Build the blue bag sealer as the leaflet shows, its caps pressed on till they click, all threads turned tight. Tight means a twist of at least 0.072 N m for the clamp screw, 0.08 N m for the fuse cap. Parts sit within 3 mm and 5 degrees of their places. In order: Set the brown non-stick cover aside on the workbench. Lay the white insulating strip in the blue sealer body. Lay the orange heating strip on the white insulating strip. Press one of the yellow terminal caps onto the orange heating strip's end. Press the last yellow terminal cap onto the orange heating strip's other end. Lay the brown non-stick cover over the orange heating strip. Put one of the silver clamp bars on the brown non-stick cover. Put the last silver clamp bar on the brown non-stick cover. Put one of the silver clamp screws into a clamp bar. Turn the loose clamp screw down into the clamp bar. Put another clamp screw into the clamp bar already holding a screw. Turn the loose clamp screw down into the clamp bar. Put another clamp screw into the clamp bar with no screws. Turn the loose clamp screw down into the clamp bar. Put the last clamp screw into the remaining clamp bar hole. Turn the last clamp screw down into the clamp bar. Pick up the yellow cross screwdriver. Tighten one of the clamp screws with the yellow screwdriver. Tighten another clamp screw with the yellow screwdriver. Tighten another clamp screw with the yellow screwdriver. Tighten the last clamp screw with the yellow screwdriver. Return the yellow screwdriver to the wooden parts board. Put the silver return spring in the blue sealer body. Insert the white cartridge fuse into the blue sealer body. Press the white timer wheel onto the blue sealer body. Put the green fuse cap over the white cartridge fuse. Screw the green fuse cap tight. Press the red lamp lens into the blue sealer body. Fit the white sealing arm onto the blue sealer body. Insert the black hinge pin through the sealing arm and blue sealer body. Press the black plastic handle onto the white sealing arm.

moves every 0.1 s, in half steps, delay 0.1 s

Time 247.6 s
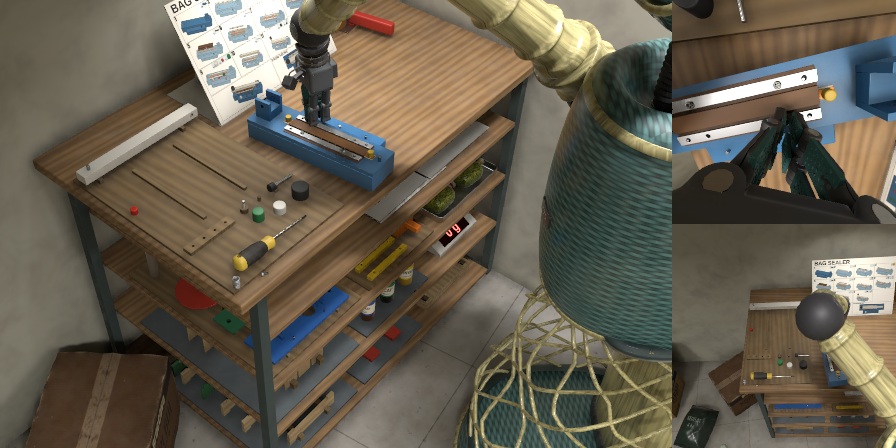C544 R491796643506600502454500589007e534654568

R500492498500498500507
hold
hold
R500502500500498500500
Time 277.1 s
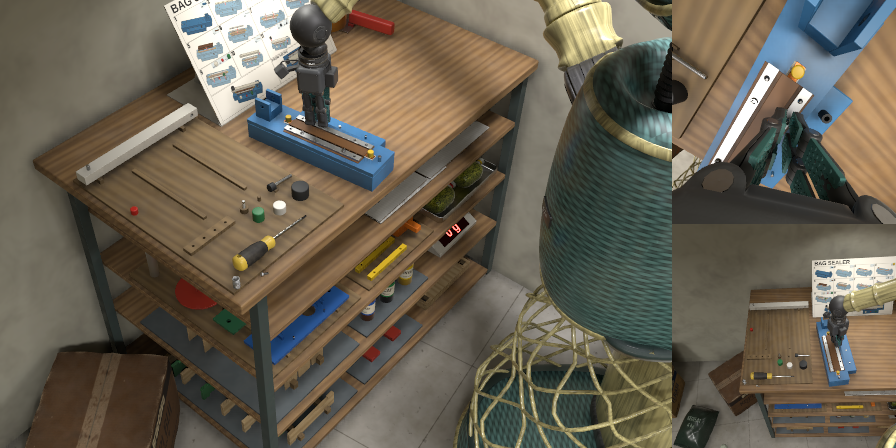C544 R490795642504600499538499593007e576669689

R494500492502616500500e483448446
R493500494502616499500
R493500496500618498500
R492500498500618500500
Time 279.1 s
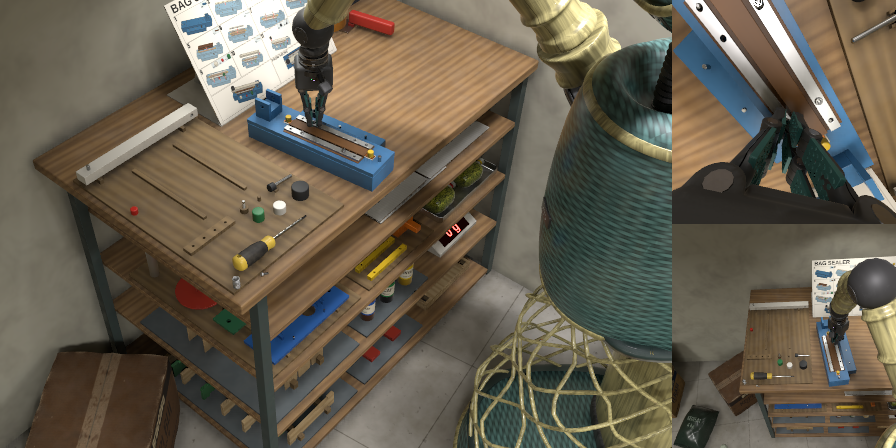C544 R489796644500600505400500502007e545640599

R507498496500614498500
R506498493500604498500
R506498493502590499500
R503498495502564500500
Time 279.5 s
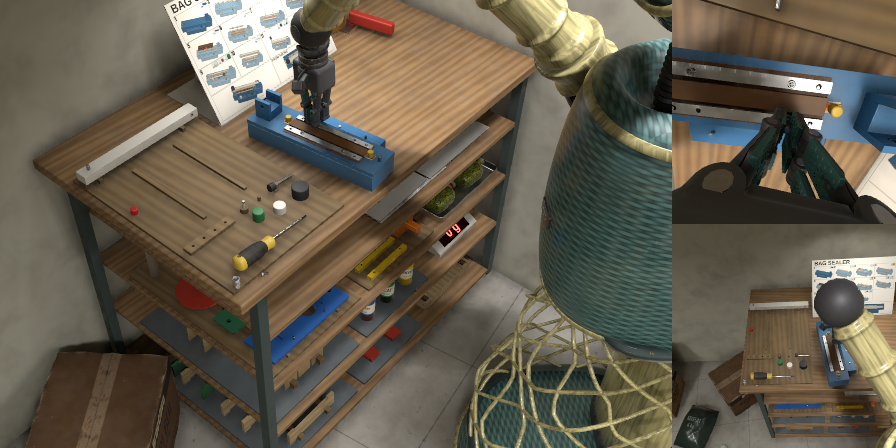C544 R490796643505600503432501574007e537648579

R501498496500538500500
R500498498500518500500
R500498498
hold
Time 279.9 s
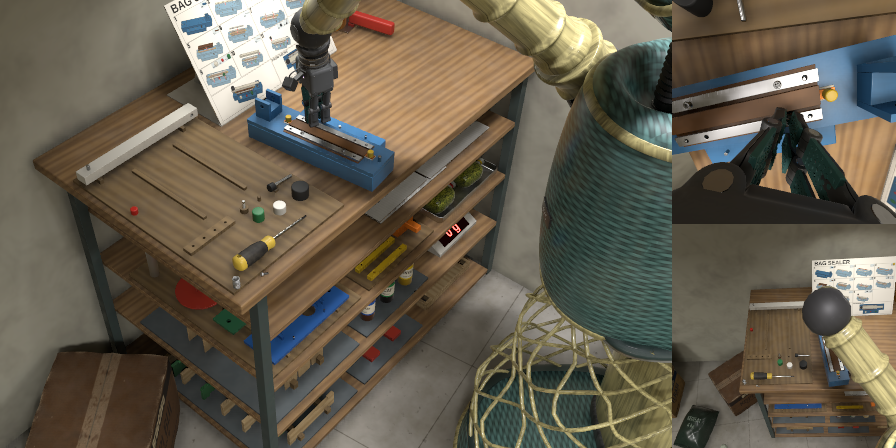C544 R491796643505600503454500589007e535652572

hold
R500498498500498500510
R500498498500498500507
hold
hold
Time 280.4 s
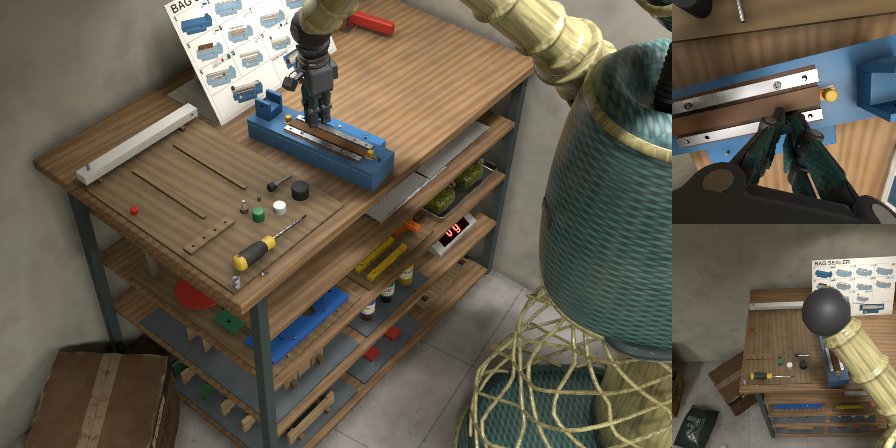C544 R491796642505600503454500589015e535652572

hold
hold
hold
hold
hold
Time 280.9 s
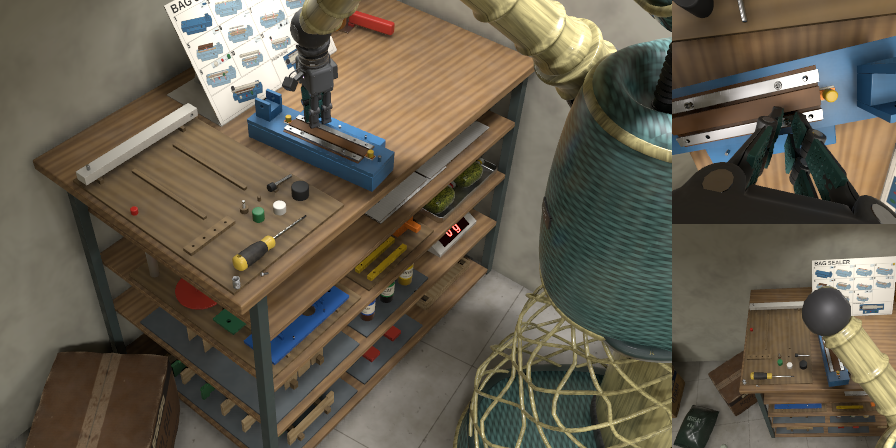C544 R491796642505600503453500588014e535652572

R501500502
hold
hold
hold
R499480498500500500514
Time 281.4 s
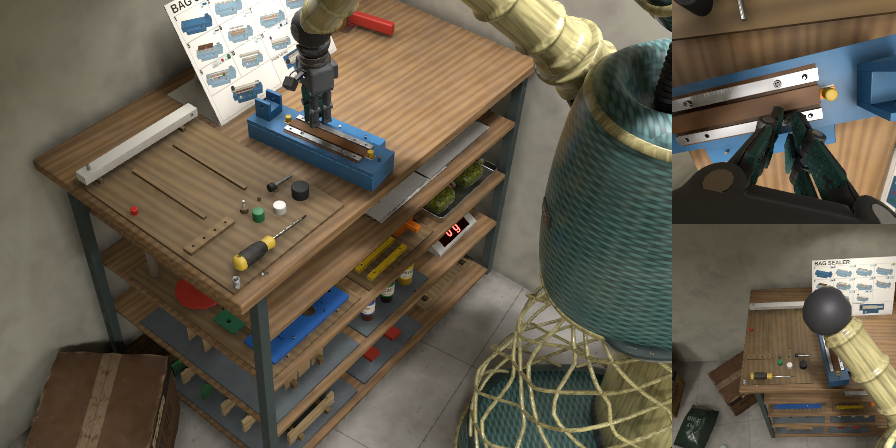C544 R491796643505600503453500588014e535652572

R498462493500496500500
R494464476500486500500
R487484453500476500500
R475496428500460500500e528472497
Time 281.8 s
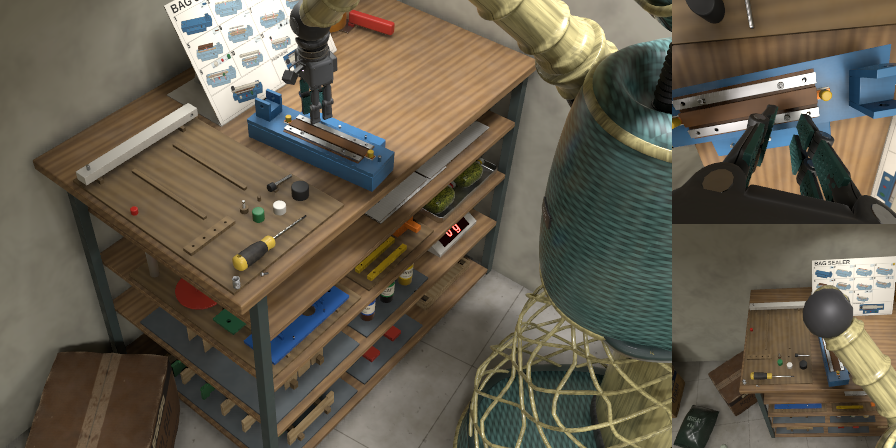C544 R490791641505600503449500586028e538649569

R468500405498444500500e533468500
R464498392498436501500
R461500385498434501500e527478492
R460498382498432501500e525476508
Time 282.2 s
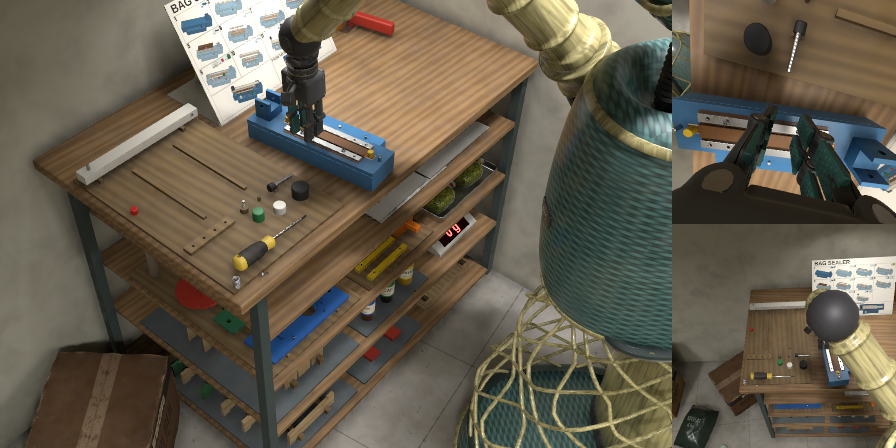C544 R484790622504600504421501562028e544644566

R461500385496432501500e517484504
R459498384496432501500e512492493
R460498381498432501500e507498489
R460500381498432501500
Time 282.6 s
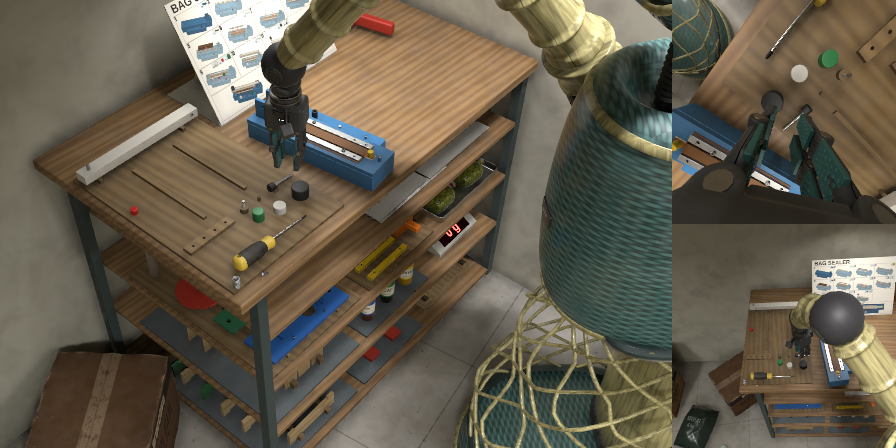C544 R475790594501600503400501509028e549641564

R462500383496432499500
R459500384496432499500
R459500384496432499500
R462500389496436499500
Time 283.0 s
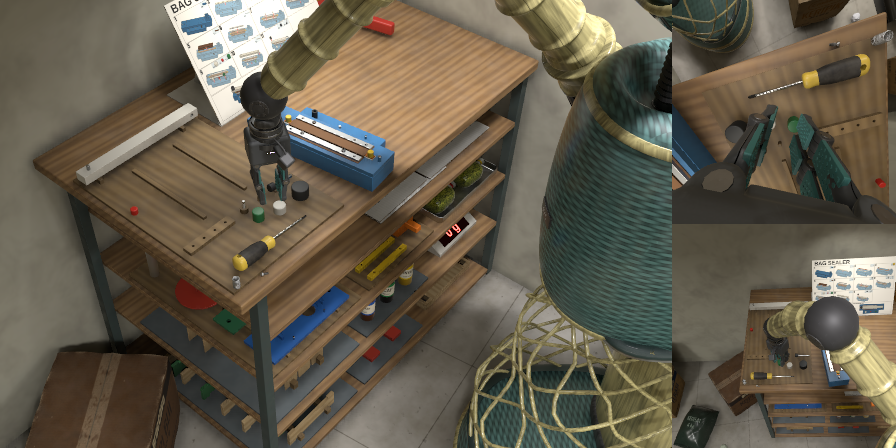C544 R468790571501600502406501465028e548643561

R466502398496442499500
R475516421498454500500
R483530446498468501500
R490542473498484501500
